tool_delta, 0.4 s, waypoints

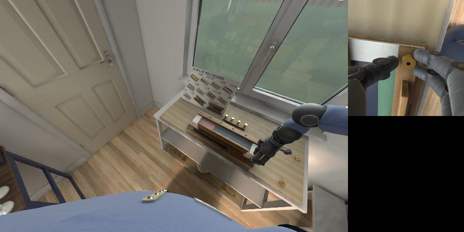R 482 683 266, 0 100 0, -55 0 -84, 24, tips 0 -24 176, 15 22 178, -15 24 178. Base. Camera 1515, 0 76 65, 100 1 0

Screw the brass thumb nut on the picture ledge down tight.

R498502501501500408492t500504501i500497501m500495500 B500500500
